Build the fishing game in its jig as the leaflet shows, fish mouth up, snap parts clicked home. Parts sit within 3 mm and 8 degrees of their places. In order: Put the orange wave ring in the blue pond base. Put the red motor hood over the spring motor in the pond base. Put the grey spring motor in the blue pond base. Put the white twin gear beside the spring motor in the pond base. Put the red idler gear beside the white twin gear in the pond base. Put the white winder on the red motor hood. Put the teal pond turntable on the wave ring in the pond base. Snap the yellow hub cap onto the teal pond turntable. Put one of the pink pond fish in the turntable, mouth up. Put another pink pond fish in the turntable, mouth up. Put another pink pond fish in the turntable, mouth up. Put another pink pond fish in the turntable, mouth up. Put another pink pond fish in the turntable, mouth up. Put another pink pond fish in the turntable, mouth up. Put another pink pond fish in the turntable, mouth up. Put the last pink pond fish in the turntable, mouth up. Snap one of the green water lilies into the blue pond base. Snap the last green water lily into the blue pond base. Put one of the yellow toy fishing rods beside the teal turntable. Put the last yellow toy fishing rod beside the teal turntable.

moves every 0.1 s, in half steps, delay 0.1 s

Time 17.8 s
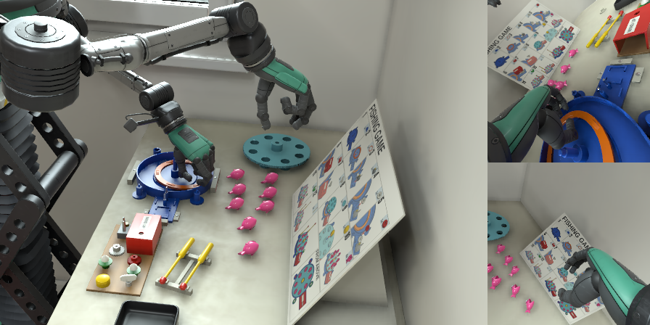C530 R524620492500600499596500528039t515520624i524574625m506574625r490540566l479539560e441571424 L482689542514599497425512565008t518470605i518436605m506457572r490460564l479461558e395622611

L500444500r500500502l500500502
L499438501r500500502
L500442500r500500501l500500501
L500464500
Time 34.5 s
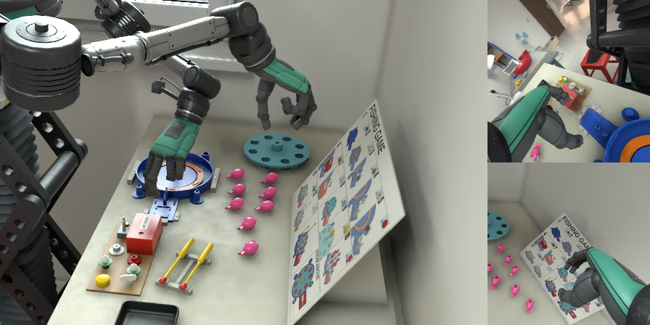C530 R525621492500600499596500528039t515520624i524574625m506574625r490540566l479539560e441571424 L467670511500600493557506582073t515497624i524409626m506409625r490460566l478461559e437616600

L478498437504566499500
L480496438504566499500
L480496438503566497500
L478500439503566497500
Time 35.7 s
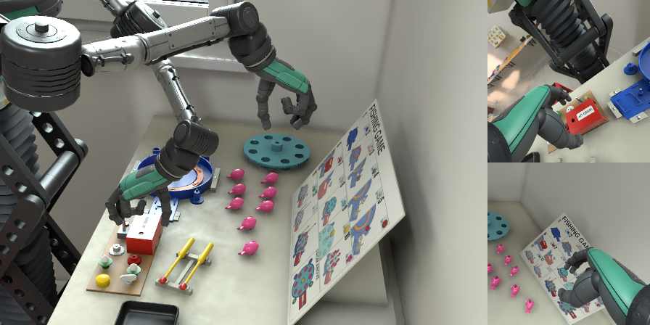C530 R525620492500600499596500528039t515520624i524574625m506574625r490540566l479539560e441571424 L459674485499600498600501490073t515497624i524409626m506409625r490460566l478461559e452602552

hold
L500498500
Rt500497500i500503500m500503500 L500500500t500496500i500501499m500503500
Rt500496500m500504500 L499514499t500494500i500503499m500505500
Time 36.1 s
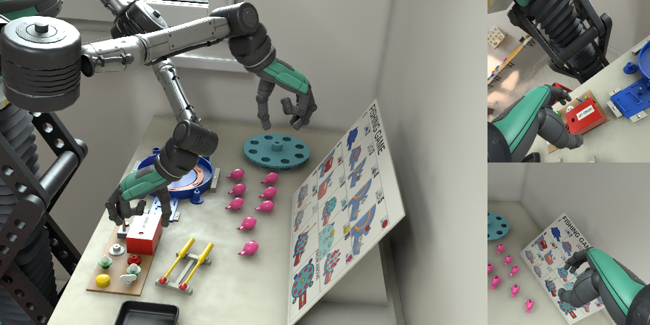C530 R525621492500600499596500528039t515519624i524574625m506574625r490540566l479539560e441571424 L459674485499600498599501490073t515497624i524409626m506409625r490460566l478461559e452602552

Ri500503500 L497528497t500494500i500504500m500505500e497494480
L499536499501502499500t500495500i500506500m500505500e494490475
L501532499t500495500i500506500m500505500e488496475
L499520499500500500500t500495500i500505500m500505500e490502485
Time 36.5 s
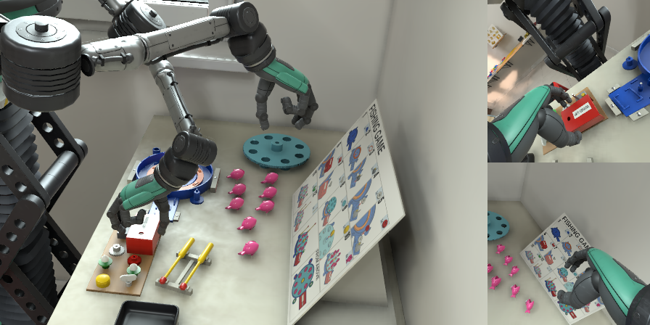C530 R525620492500600499596500528047t515516624i524578625m506578625r490540566l479539560e441571424 L458680485500600499599500489060t515490624i524415625m506416625r490460566l478461559e451601549

L500508500t500496500i500505500m500505500
Lt500496500i500505500m500505500
Lt500496500i500505500m500505500
Lt500501500i500505500m501500500
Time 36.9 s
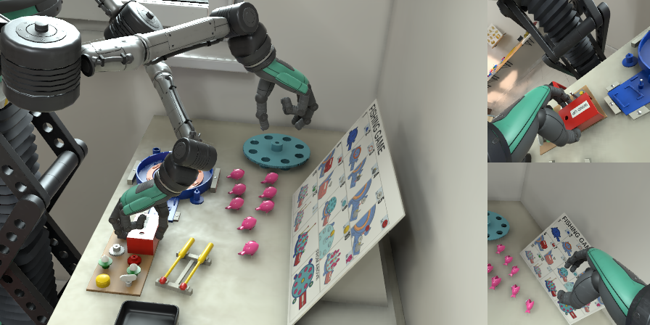C530 R525621492500600499596500528047t515516624i524578625m506578625r490540566l479539560e441571424 L458682485499600499599501489050t515486624i524421625m506421626r490460566l478461559e450601547

Lt500495500i499502500m500502499l501500500
Lt500486498i499504499m500506498r500499498l501500498
Lt501477496i499508499m499510498r500500497
Lt501478496i499510499m500510498r500500497l501500497
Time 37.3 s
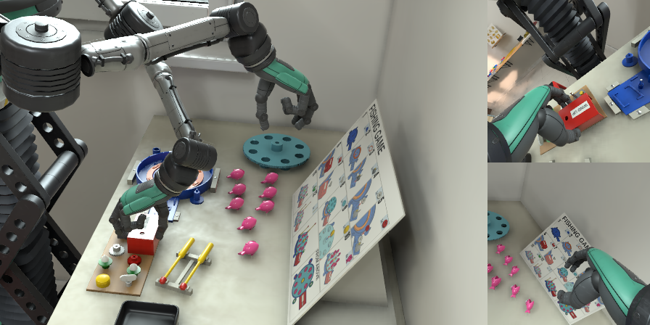C530 R525621492500600499596500528047t515516624i524578625m506578625r490540566l479539560e441571424 L458682485499600499599501490048t515485624i524422625m506422625r490460565l479461559e450601547

L499496501t502478496i499511499m500512498r500500497
L499484501i499512498m500512497r500500497l501500498
L499466504r500500497l500500498
L497436520t501478496i499511498r500500497l500500498e541486558
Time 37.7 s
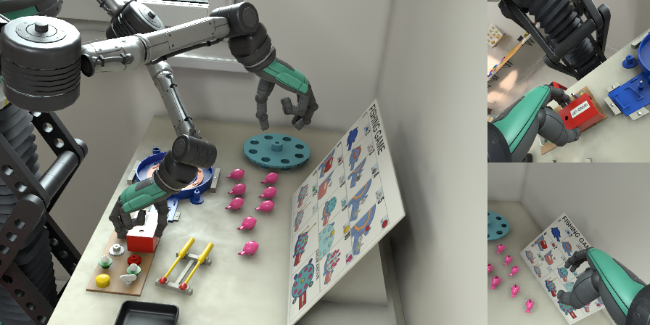C530 R525621492500600499596500528047t515516624i524578625m506578625r490540566l479539560e441571424 L458680485499600499599500490047t515484624i524423625m506423625r490460561l479461555e451601548

R499496501 L493412541e553480586
R496484501499502499500 L486408574r500499498l500499498e548486614
R490472501499508499500 L481418599e532492630
R469474503500526500500 L478440622e515494638
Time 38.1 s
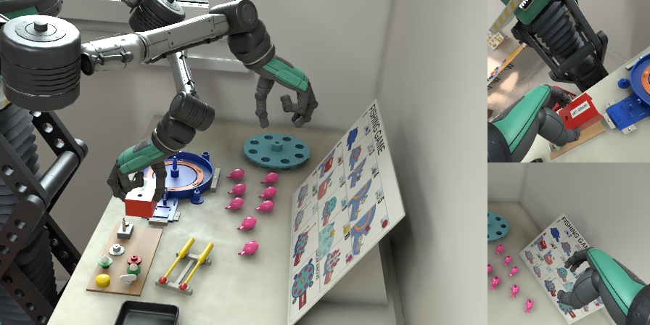C530 R524619492501600499596500526047t515516624i524578625m506578625r490540566l479539560e441570424 L457663496500600499599500489047t515485624i524423625m506423625r491460558l479460553e459598565

R446478503500546500500 L474460632r499499499l500499499e500490640
R429490503500560500500 L471476637
R424500503500566500500 L473486639
R421508503500568500500 L476492639r500499499l500499499
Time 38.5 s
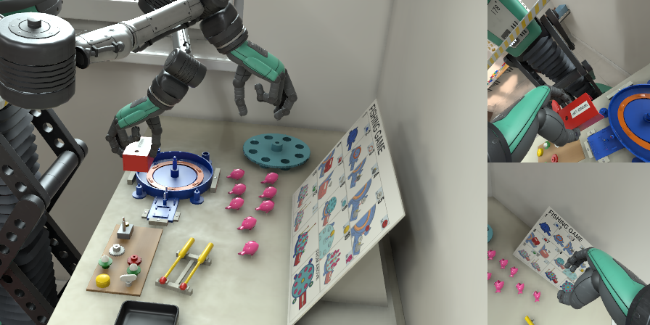C530 R513615492501600500600499493047t515516624i524578625m506578625r490540566l479539560e440569423 L451655523500600498599499490047t515485624i524423625m506423625r490459557l478459552e460596594

R421508503500568500500 L474494637
R421508506499568501500e521508530 L477500629
R421510506499568501500e529488537 L480506612
R421514506499568501500e530474535 L485518572500500503500
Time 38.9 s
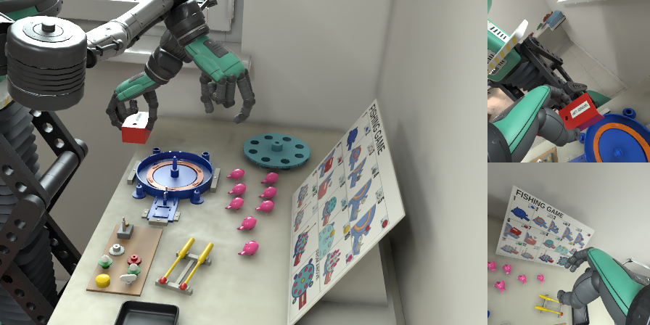C530 R499617493501600500588499452047t515516624i524578625m506578625r490540566l479539560e442571426 L447654547500600498599500490047t515485624i524423625m506423625r490458556l478458551e450591620

R422516502500570503500e529470537 L493524533
R425524502500570503500e530466544 L499520510
R428528502500568503500e529456542 L501510501
R431534502499568501500e526462545
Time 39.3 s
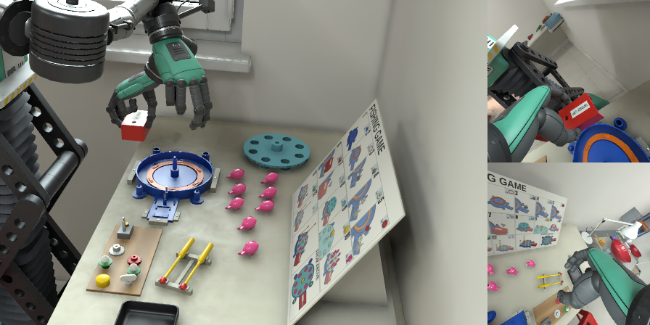C530 R481621494501600500549500413047t515516624i524578625m506578625r490540566l479539560e448566433 L445658557499600498599501490047t515485624i524423625m506423625r490458556l478458551e445588627

R432540503499568501500e520476539
R438548503500570503500e516486535
R445554502500570503500e514488537
R451562502500568503500e513486532
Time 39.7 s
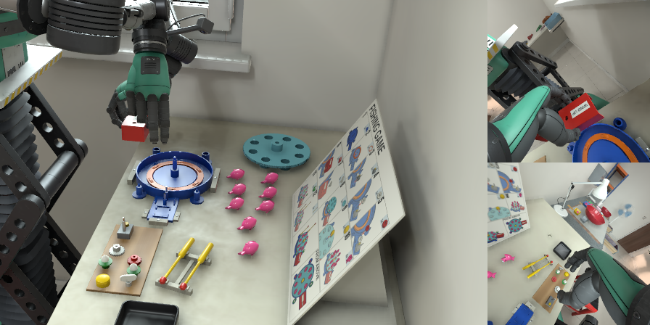C530 R468630495501600500502500400047t515516624i524578625m506578625r490540566l479539560e452560441 L445658557499600498599501490047t515485624i524423625m506423625r490458556l478458551e445588627

R456566502500568503500e512488534
R465568502501570501500e507506524
R470568502501568501500
R472572500501568501500
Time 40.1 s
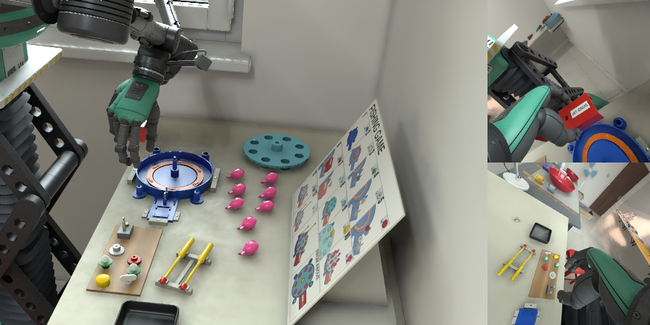C530 R459644495501600499454500411047t515516624i524578625m506578625r490540566l479539560e454558447 L445658557499600498599501490047t515485624i524423625m506423625r490458556l478458551e445588627

R473572499500568500500
R477574500500568500500
R480574500501566499500e479562476
R483574500501566499500
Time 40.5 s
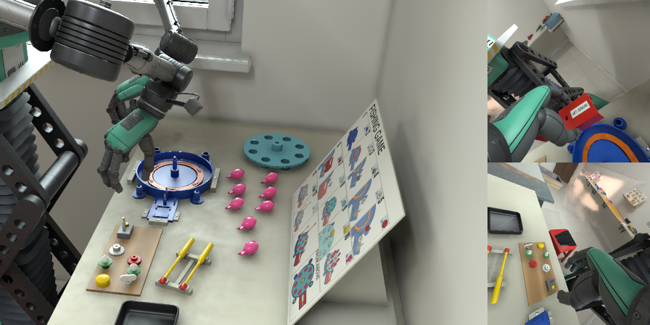C530 R455657495500600499421500438047t515516624i524578625m506578625r490540566l479539560e453570445 L445658557499600498599501490047t515485624i524423625m506423625r490458556l478458551e445588627

R483572500503566500500
R487568499503562500500
R490560499500554500500
R494536500500534500500
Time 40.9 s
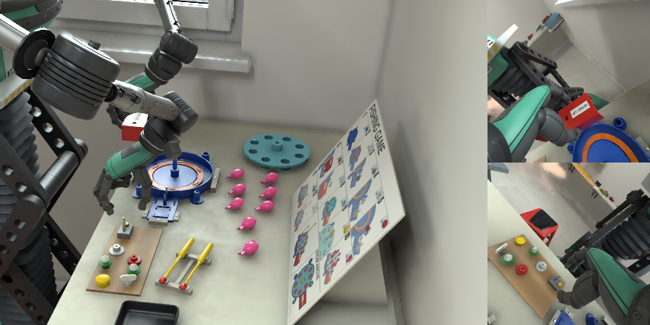C530 R451674495500600499401500486047t515516624i524578625m506578625r490540566l479539560e447581440 L445658557499600498599501490047t515485624i524423625m506423625r490458556l478458551e445588627

R497512500 L500500500
R500500500
hold
R500500500
R500506500500506500500
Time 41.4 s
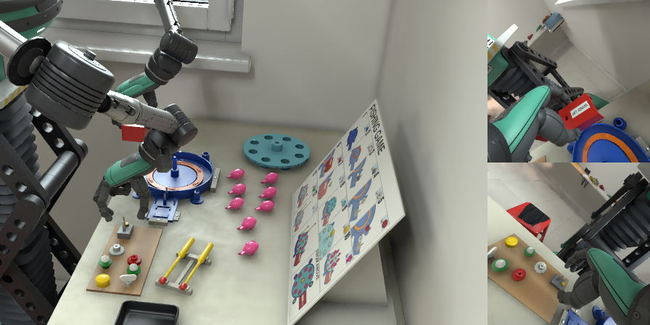C530 R451678495500600499400500496047t515516624i524578625m506578625r490540566l479539560e445584438 L445658557499600498599501490047t515485624i524423625m506423625r490458556l478458551e445588627

R499514499500512500500
R499512499500510500500
hold
R500500500501502499500
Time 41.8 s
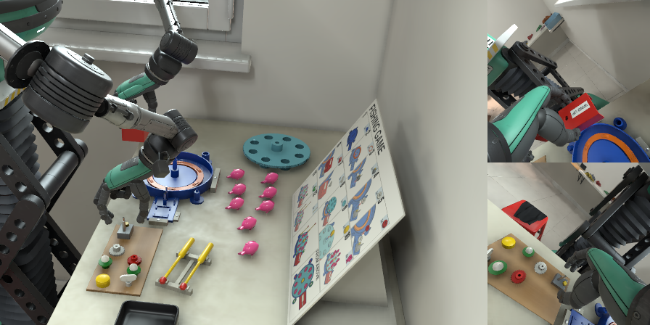C530 R450680495500600499400500502047t515516624i524578625m506578625r490540566l479539560e444586438 L445658557499600498599501490047t515485624i524423625m506423625r490458556l478458551e445588627

hold
hold
hold
R499512504500506500500t500506500i500495500m500495500
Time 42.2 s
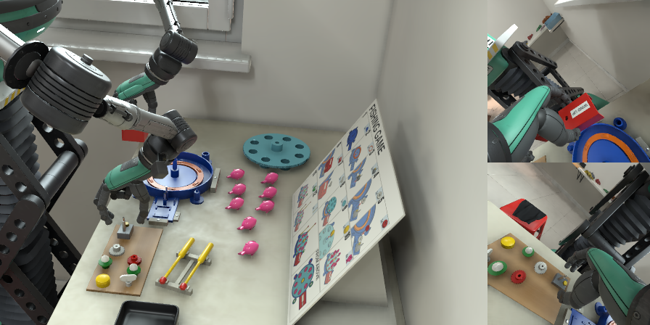C530 R451680495501600500400501503047t515516624i524578625m506578625r490540566l479539560e444585437 L445658557499600498599501490047t515485624i524423625m506423625r490458556l478458551e445588627

R499524507500512500500
R499530507501510499500t500505500i500495500m500496500
R500528503t500504500i500495500m500496500
R500518500t500503500i500495500m500496500
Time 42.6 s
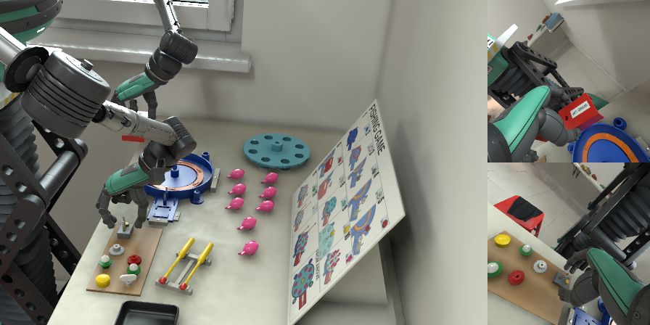C530 R450684496501600500400501509037t515521624i524573625m506573625r490540566l479539560e443588438 L445658557499600498599501490047t515485624i524423625m506423625r490458556l478458551e445588627

Rt500503500i500495500m500496500
R500500500t500504500i500495500m500496500
Rt500504500i500495500m500496500
Rt500504500i500495500m500496500
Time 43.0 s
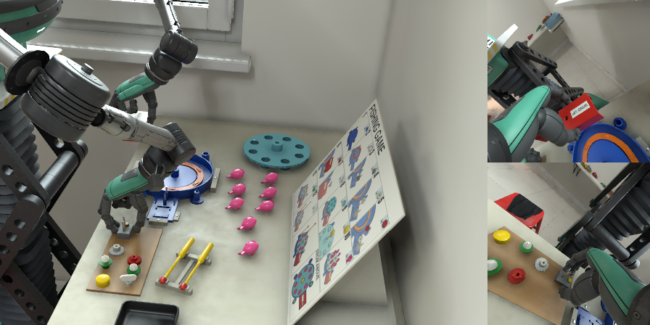C530 R450686496501600501400501509028t515524624i524567625m506569625r490540566l479539560e443589439 L445658557499600498599501490047t515485624i524423625m506423625r490458556l478458551e445588627

Rt500499500i500499500m500496500
Ri500501500m500496500
Rt500503500i500498500m501500500
Rt501509498i499495499m500499499r500500499l500500499
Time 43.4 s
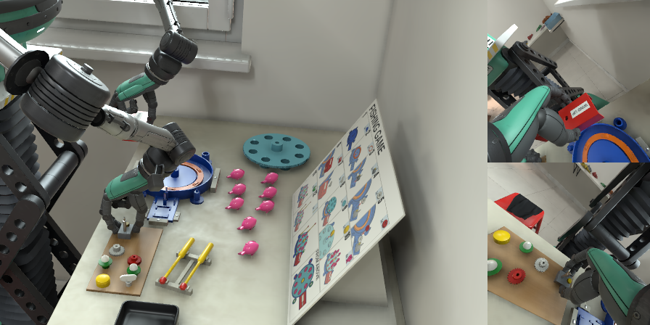C530 R450686496501600501400501509024t515525625i524565626m506564625r490540566l479539560e443589439 L445658557499600498599501490047t515485624i524423625m506423625r490458556l478458551e445588627

R501498501t501513497i499493498m500497498r500500497l500500497
R504486504t501513497m500495498
R510472513i499493498r500500497l501500497
R529460537r500500497
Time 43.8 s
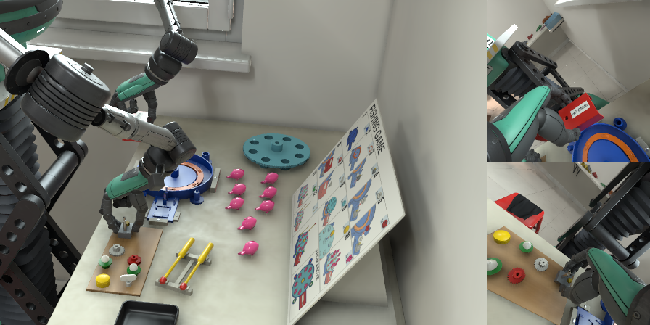C530 R451685496501600501400501509021t515527624i524564626m506565625r490540564l479539558e443589439 L445658557499600498599501490047t515485624i524423625m506423625r490458556l478458551e445588627

R550460563r500500497l501501498
R566472579499502501500r500500497l500500498
R566490579
R547506558r500501497l500500498
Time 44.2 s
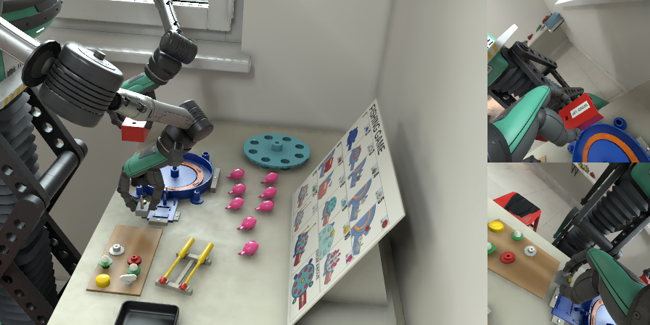C530 R458678505501600501400501509021t515527624i524564626m507564625r490540561l479540555e448587449 L445658557499600498599501490047t515485624i524423625m506423625r490458556l478458551e445588627

R526514531
R509514511
R501508501m499495498r499501499l500501498
hold
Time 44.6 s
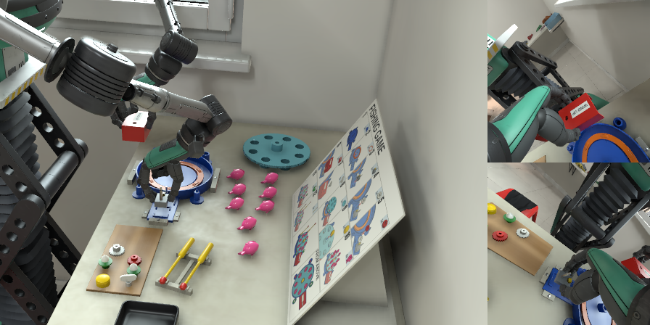C530 R467680516500600500400500510021t515527624i524564626m507564625r491541558l479540553e449590461 L445658557499600498599501490047t515485624i524423625m506423625r490458556l478458551e445588627

R501500499501500499500
Rt502512497r500501499l500501499
hold
R499500499
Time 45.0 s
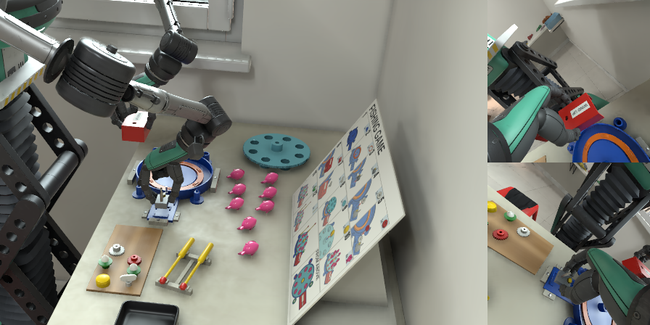C530 R467680516501600501400501510021t515527624i524564626m506564625r490541557l478541551e449590460 L445658557499600498599501490047t515485624i524423625m506423625r490458556l478458551e445588627

R500504500507502510500
R501510499514502520500
R504514499519500524500
R504514499517500522500
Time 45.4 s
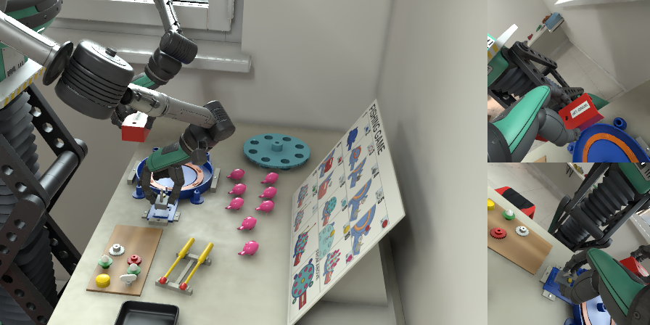C530 R467681516494600505401494511021t515527624i524564626m506564625r490542556l478542551e448592462 L445658557499600498599501490047t515485624i524423625m506423625r490458556l478458551e445588627

R503514500511500514500
R500514500
R499508499
R497504494
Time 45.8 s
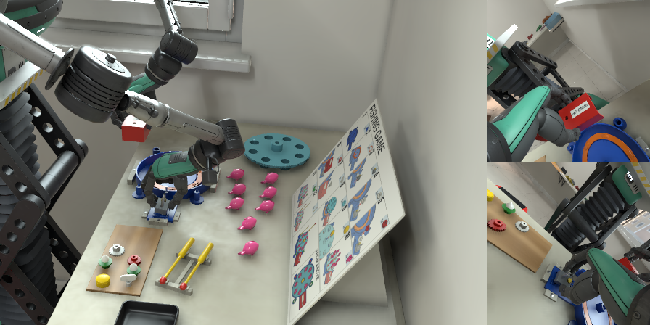C530 R467684516483598514402482509021t515527624i524564626m506564625r490542556l478542551e446597468 L445658557499600498599501490047t515485624i524423625m506423625r490458556l478458551e445588627

R500500494494500500500
R501500499489500500500
R501500504484498502500e495506534
R501502504482498502500
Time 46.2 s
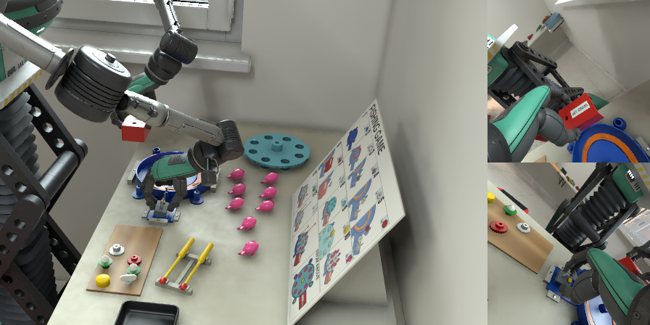C530 R467685515483598511402482510021t515527624i524564626m506564625r490542556l478542551e446597469 L445658557499600498599501490047t515485624i524423625m506423625r490458556l478458551e445588627

R501502504
R504502501e494508517
R504502499497500494500e496508490
R501502499497500489500e500506466
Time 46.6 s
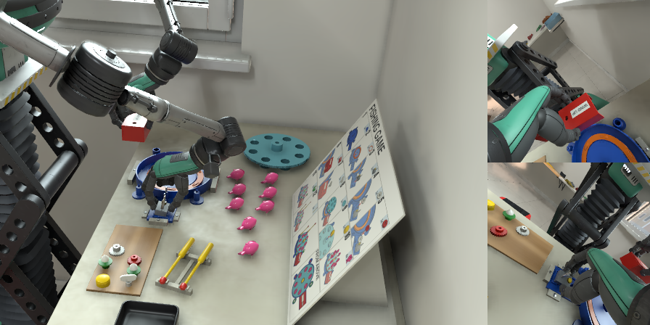C530 R467685515482598502402482511021t515527624i524564626m506564625r490542556l478542551e445598476 L445658557499600498599501490047t515485624i524423625m506423625r490458556l478458551e445588627

R499502499497500480500
R497504500498500476500
R497506500500500480500
R497506500500500489500t501510498i499492498r500501500
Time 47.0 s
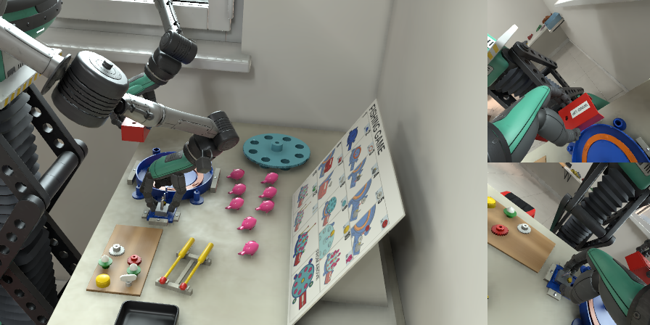C530 R467686515494600500401494511021t515528624i524564626m506565625r490542556l478542551e445598467 L445658557499600498599501490047t515485624i524423625m506423625r490458556l478458551e445589627

R500506500
hold
hold
R501504499t500506499i500496499m500498500
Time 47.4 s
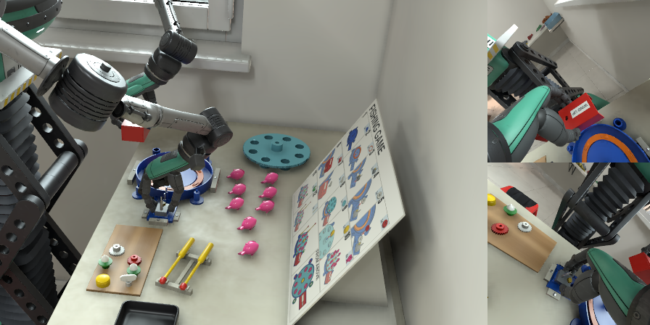C530 R467686516499600500401499510021t515528624i524564626m506565624r490543556l478542551e445598464 L445658557499600498599501490047t515485624i524423625m506423625r490458556l478458551e445589627

R501502499t500499500i500499500m500499500
R501500499i500501500m500501500
R501498499t500498500i500502500m500502500
R501490499t500498500i500502500m500502500e496502493
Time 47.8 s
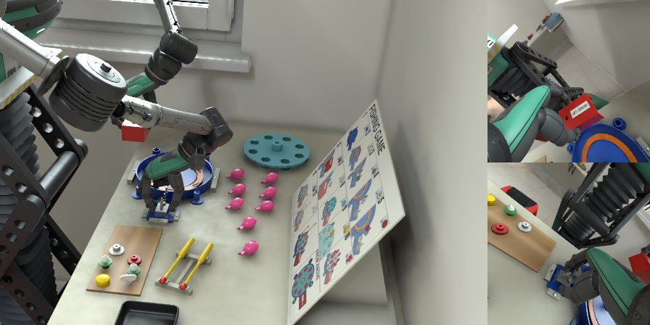C530 R467686516499600500401499510024t515526624i524566626m506566625r490543556l478542551e445598463 L445658557499600498599501490047t515485624i524423625m506423625r490458556l478458551e445589627

R499480499t500497500i500502500m500503500e500498486
R496464496t500492500i499509499m500509500r500498503l500499503
R494456492t500490500i499513500m500512501r500497504
R496462490i500510500m500509501r500498506l501498506
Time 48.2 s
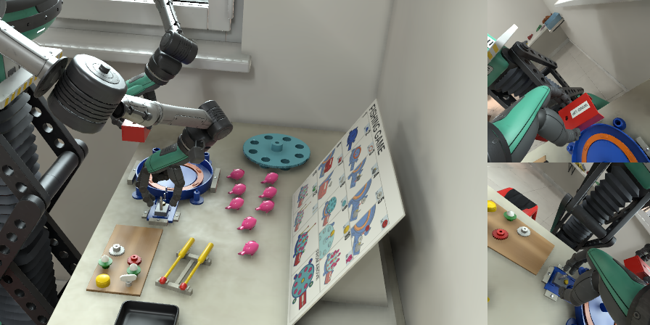C530 R467681515499600500401499510037t515521625i524572625m506573625r490541558l478541552e445597460 L445659557499600498599501490047t515485624i524423625m506423625r490458556l478458551e445589627

R494478492l501499504
R494492494t500498500m500501500l500500503
Rr500500502l500500502
Rr500500502
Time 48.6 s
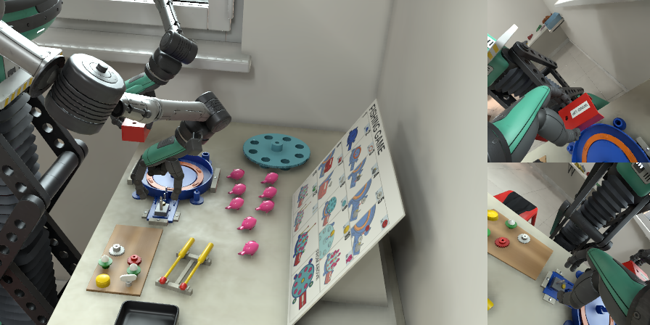C530 R466677513499600500401499511049t515515624i524579626m506579626r490540563l478540557e446595455 L445658557499600498599501490047t515485624i524423625m506423625r490458556l478458551e445589627

Rr500500502
R500500500r500500502l501500501 Lt502477496i500510499m499510498r500499500
hold
hold
Rt500497500i499504500m500496498
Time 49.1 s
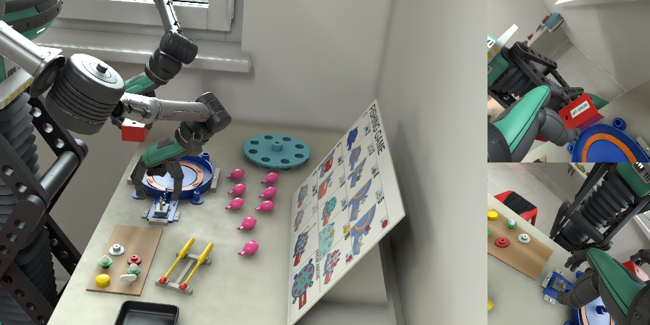C530 R466677513499600500401499511050t515514625i524579626m506579625r490540566l479539559e446595455 L445658557499600498599501490047t515484624i524422626m506422626r490457556l478458551e445589627

Rt500489501i497512501m499479488
Rt500480500i494520500m499467468
Rt500478498i493520497m500473459
Rm501487468l500500501
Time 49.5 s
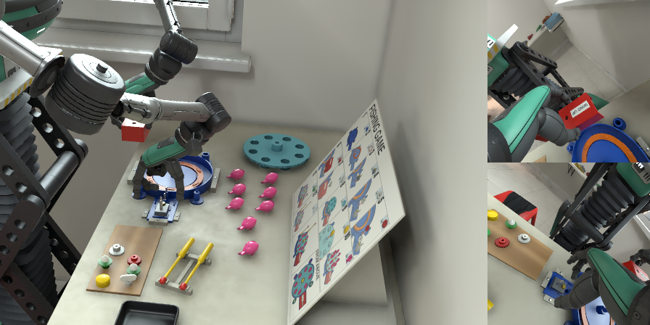C530 R466677513499600500401499511056t515503625i521593627m505556610r490540566l479539559e446595455 L445658557499600498599501490047t515484624i524422626m506422626r490457556l478458551e445589627

Ri497505498m501499484
Rm500499492
Rt500499500
hold
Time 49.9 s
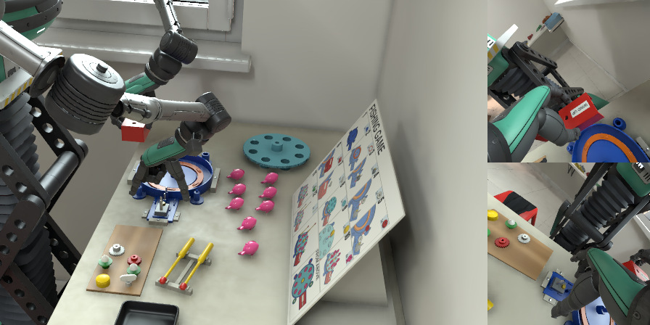C530 R466677513499600500401499511070t515488623i515605624m506544576r490540566l479539560e446595455 L445658557499600498599501490047t515484624i524422626m506422626r490457556l478458551e445589627

hold
R496490493t500507501i500497501
R490482482t500511501i500492501
R476480454t501512501i500488501
